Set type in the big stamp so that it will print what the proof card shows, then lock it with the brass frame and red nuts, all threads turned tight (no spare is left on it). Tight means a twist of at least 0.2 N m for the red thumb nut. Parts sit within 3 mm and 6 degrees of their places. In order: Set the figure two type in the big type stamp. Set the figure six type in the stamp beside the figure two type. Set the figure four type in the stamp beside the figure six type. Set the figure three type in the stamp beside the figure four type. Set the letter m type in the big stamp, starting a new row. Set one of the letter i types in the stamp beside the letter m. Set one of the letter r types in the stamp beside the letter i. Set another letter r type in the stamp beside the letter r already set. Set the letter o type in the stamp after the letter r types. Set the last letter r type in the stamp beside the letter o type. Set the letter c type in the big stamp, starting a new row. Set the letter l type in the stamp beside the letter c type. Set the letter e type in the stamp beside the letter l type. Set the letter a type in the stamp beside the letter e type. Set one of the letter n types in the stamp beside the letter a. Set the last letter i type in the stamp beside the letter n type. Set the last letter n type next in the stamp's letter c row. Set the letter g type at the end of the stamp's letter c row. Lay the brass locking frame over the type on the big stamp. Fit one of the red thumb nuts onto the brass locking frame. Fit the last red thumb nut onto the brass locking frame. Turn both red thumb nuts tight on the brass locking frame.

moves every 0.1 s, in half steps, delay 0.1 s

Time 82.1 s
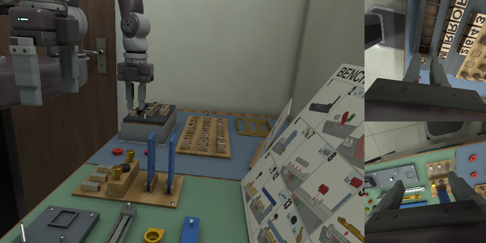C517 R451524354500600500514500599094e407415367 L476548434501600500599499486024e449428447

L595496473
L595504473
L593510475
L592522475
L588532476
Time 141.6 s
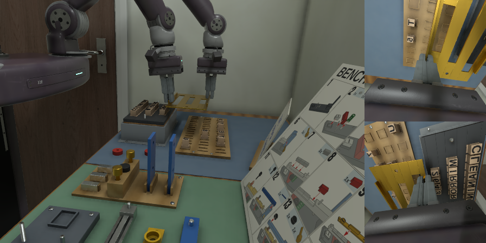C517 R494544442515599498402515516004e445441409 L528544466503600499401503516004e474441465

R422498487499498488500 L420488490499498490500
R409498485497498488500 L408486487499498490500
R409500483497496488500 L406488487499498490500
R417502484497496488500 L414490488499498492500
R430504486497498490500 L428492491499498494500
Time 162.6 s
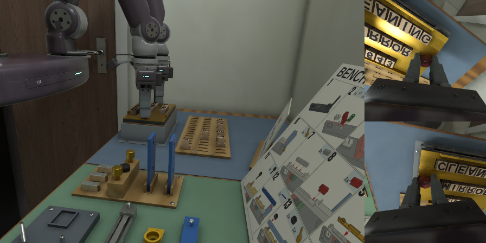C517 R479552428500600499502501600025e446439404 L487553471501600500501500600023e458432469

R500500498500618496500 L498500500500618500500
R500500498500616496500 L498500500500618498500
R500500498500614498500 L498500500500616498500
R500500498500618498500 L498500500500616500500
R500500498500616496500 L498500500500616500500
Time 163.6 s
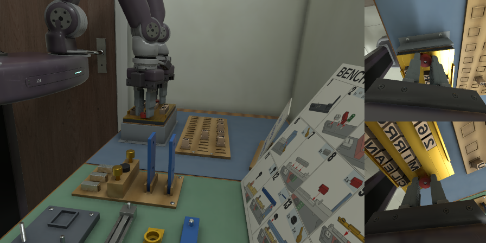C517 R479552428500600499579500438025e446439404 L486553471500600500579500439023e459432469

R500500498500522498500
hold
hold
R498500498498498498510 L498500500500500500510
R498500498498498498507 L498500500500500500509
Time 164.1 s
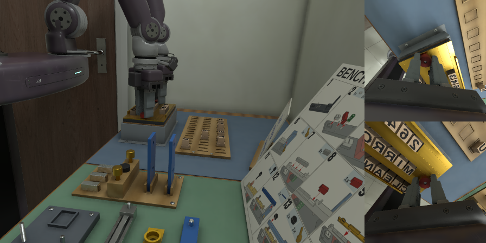C517 R479552428500600499572499431027e446439404 L486553471500600499572499431032e459432469

hold
R500498498500500500500
R498498498502492500500 L498498498502492498500
R498496498500450500500 L500496498502450498500
R500496498500406502500 L498496498500406500500
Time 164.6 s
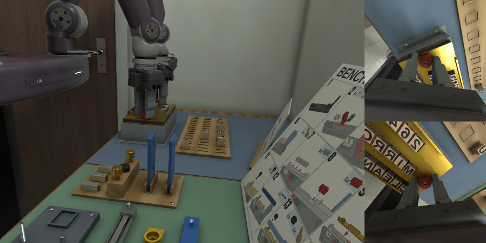C517 R479552428500600498583499444032e446439404 L486553471501600500583499444032e459432469

R500494500500388502500 L498496498500388500500
R498496498500384502500 L498496498500382500500
R498496498500382502500 L498496498500382500500
R498498498500382502500 L498496500500382500500
R498498498500382502500 L498498498500382500500
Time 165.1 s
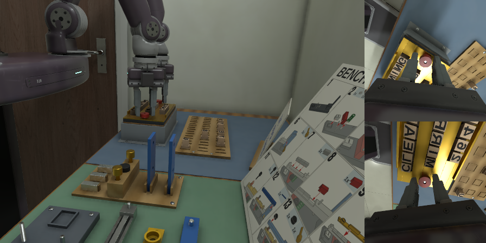C517 R479551428500600498587501549032e446439404 L486552471501600500587499549032e458431469

R498498498500384502500 L498498498498384500500
R498498498500384502500 L498498498498384502500
R498500498500384502500 L500498498500384502500
R498500498500384502500 L500498498500384500500
R498498498500384502500 L498498498500384500500
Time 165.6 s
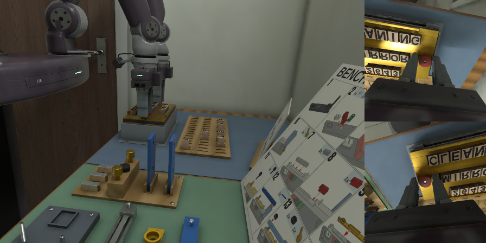C517 R479552428500600499495501600032e446439404 L486552471501600500495500600032e459431469

R498498498500384502500 L498498498500384500500
R498498498500384502500 L498498498500384500500
R498498498500382502500 L498498498500382500500
R498498498500382500500 L498500498500382500500
R498500498500384500500 L498500498500384500500
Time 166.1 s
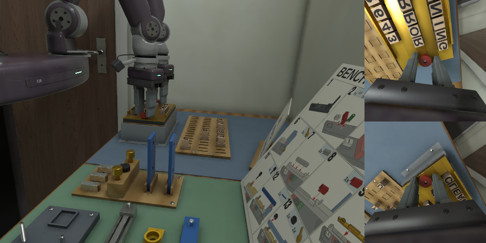C517 R479551428500600499408501539032e446439404 L486553471501600500408501539032e459431469

R498500498498384502500 L498498498500384500500
R500498498498384502500 L498498498500384500500
R498498498500382502500 L498498498500382500500
R498498498500384502500 L498498498500384500500
R498498498500384502500 L498498498500384500500
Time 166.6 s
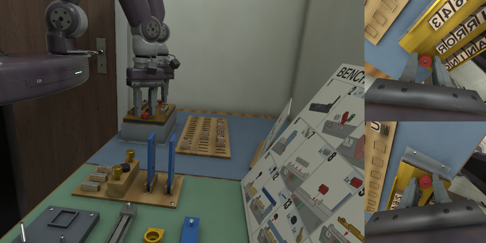C517 R479552428500600498425499434032e446439404 L486553471501600500425501434032e459431469

R498498500500384502500 L498498500500384500500
R498498500500390502492 L498498500500390500492
R500498498502432500500 L498498498500434500500
R500498498502476500492 L498498498500476500492
hold
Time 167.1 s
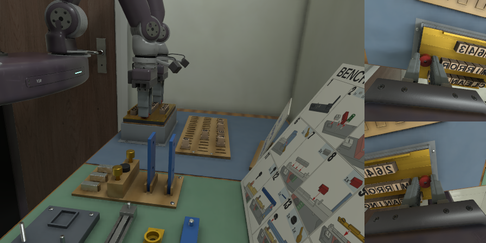C517 R479551428500600499490499401025e446439404 L486553471501600500490500401024e459431469

R498498498500510500492 L500498498500510500500
R498498498500552498500 L500498498500552500492
R498498498500594498500 L500498498500594498500
R498498498500612498500 L500498498500614498500
R498498498500616498500 L500498498500616498500
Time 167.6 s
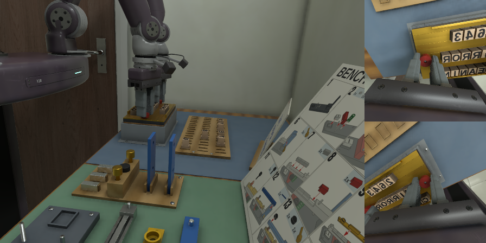C517 R479552428500600498436499423025e446439404 L486553471501600500436500423024e459431469

R498498498500618498500 L500498498500618498500
R498498498500616498500 L498498498500618498500
R498498498501616496500 L498498498500618498500
R500498498501616496500 L498498498500616498500
R500498498500618498500 L498498498500618498500
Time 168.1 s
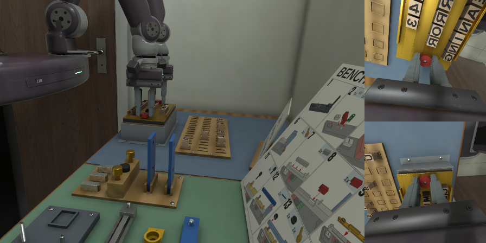C517 R479552428500600499403500524025e446439404 L486553471501600500403501525024e459431469

R500498498500618498500 L498498498500616500500
R500498498500618496500 L498498498500616500500
R500498498500616496500 L498498498500616498500
R500498498500616496500 L496498499500618500500
R500498498500616496500 L496498499500618500500
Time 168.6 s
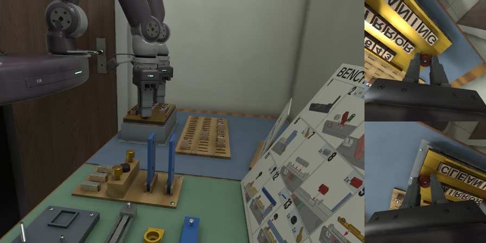C517 R479552428500600499480501598024e446439404 L487553471501600500480501598024e459432469

R500498498500616496500 L496498499500616500500
R500498498500618496500 L496498499500618500500
R500498498500618498500 L496498500502618500500
R500498496500616498500 L496498500502616498500
R500498496500616496500 L498498500500616498500
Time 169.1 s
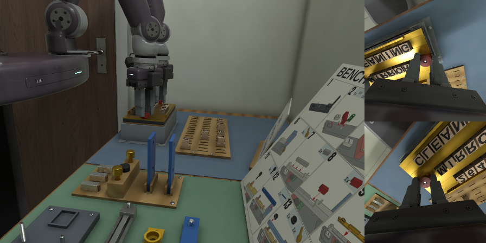C517 R479552428500600499580501561024e445439404 L486553471501600500580499560024e458432469

R500498496500616496500 L498498500500616500500
R500498496500616498500 L498498500502616500500
R500498496500614498500 L498498500502614498500
R498500498500618498500 L498498500500618498500
R500500498500608498500 L498498500500608498500
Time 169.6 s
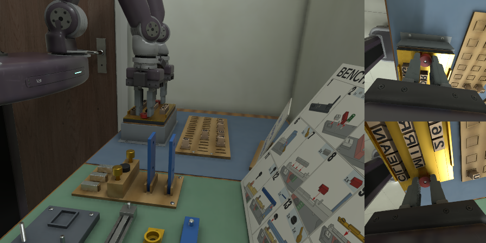C517 R479552428500600499589500455024e445439404 L486553471500600499589499455024e458432469

R500500498500566498500 L498498500502566498500
R500498498498524498500 L500498500502524500500
L500498500500504500500
hold
hold
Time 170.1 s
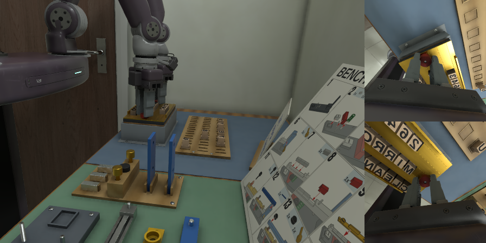C517 R479552428499600499572499431024e446439404 L486553471501600500572499431024e458432469

R500498498500500498510 L500498500500500500510
R500498498500500498509 L500498500500500500508
L498498500
hold
R496500499500490500500 L498496498500492500500
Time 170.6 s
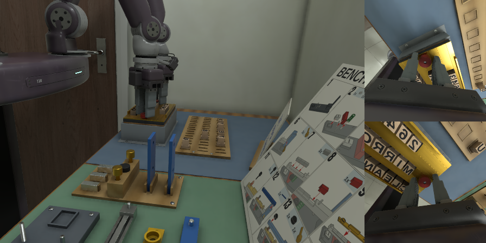C517 R480552428500600498572499431033e445439404 L486553471500600500572499431032e458432469

R498500498500450500500 L498498498500450500500
R498498498500406500500 L498498498502406500500
R498498498500386502500 L498498498500386500500
R498498498500384502500 L498498498500382500500
R498498498500384502500 L498498498500384500500
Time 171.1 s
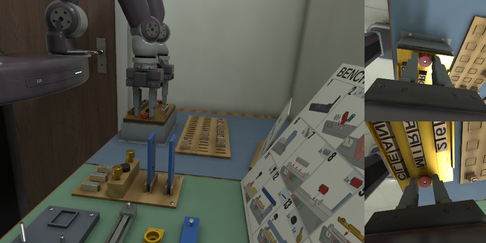C517 R479552428501600498600500505033e445439404 L486553471501600500600499505032e458432469

R498498498500382502500 L498498498500382500500
R498498498500384502500 L498498498500384500500
R498498498500382502500 L498498498500382502500
R498500498500384502500 L498498498500384502500
R498500498498382502500 L498498498500382500500
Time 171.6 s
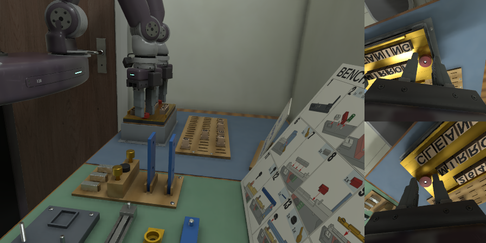C517 R479552428500600499538501592033e445439404 L486553471501600500538500592032e458431469

R498498498498384502500 L498498498500384500500
R498498500500384502500 L498498498500384500500
R500498500500384502500 L500498498500384500500
R500498498500384502500 L500498498500384500500
R498498498500384502500 L498498498500384500500
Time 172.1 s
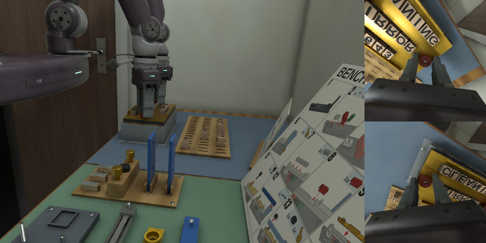C517 R480552428500600499434501575033e446439404 L486553471501600500434501575032e459431469

R498498498500384502500 L496498499500384500500
R498498498500384502500 L498498498500384500500
R498498498500384502500 L500498500500384500500
R498498498500384500500 L498498500500384500500
R498498498500382500500 L498498498500382500500
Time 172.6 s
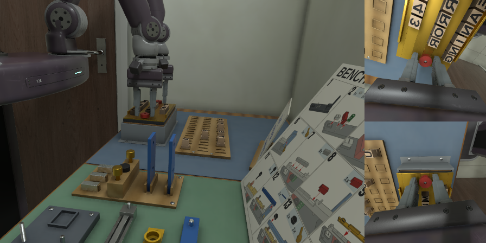C517 R479552428500600499404500474033e446439404 L486553471501600500404501474032e459431469

R498498498500382502500 L498498498500382500500
R498498498500382502500 L498498498500382500500
R500498498500384502500 L498498498500384500500
R498498500500392502492 L498498498500392500492
R498500500500434500500 L498498498500434500500
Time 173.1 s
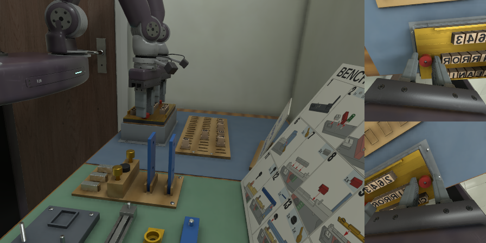C517 R479552428500600498479498402031e446439404 L486553471501600499479500402027e459431469

R498500498 L498498498500476500492
R498498496500498500492
hold
R498498496500500500492 L500498498502502500492
R498498496500508500500 L500498498502510500500
